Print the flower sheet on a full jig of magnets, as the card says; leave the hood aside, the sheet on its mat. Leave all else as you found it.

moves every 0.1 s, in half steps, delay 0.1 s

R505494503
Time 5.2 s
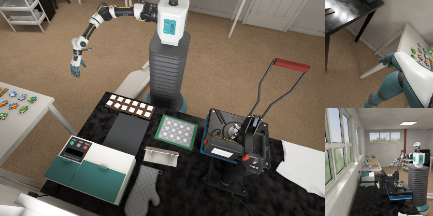C556 R343754508500600500477500403096t515488623i521606624m504606625r487607622l472604602e400666578

E490498
E464494
E431488
E404484
E393482
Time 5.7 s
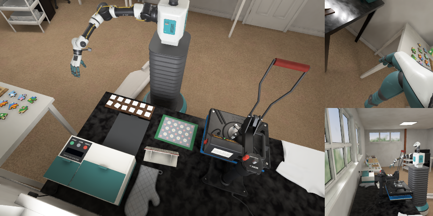C556 R343754508500600500477500403096t515488623i521606624m504606625r487607622l472604602e400666578

E403484
E432489
hold
hold
hold
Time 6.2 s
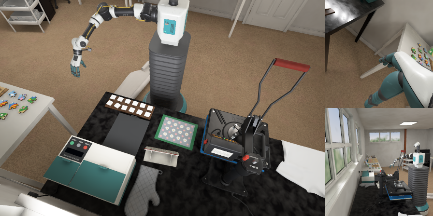C556 R343754508500600500477500403096t515488623i521606624m504606625r487607622l472604602e400666578

hold
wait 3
Rt509505502i500504498m500501500
Rt540529500i501512494m500511498r500505499l500501499
Rt558560485i504528483m500526493r498515494l497504497
Rt547584465i505535474m500534486r497523488l493512491
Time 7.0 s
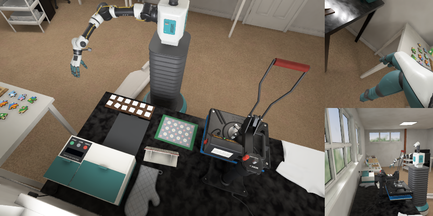C556 R343754508500600500477500403088t555515623i522616620m504619623r487613620l472604603e400666578

Rt505587453i505528476m501530483r496526484l489518485
Rt482559465i502513487m501521484r497517488l491516485
Rt483526484i501505494r498514488l494510489
Rt489507497i501500500m500501499r499507493l498502496
Rt496495508i502496504m500471519r500489508l499499501
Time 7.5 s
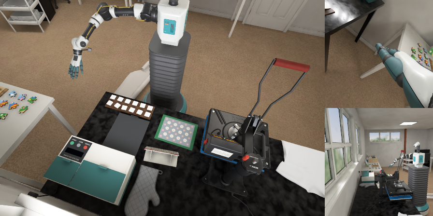C556 R343754508500600500477500403030t561601576i526640602m505652604r483643600l460623586e400666578

Rt489489514i503485512m500415515r504436520l504469518
Rt483482516i502476516m501395473r507400489l513427508
Rt478485511i502483511m501426443r506416447l517420473
Rt484490504i501491505m501472451r504460444l510450451
Rt491494502i500498500m500497480l506487462
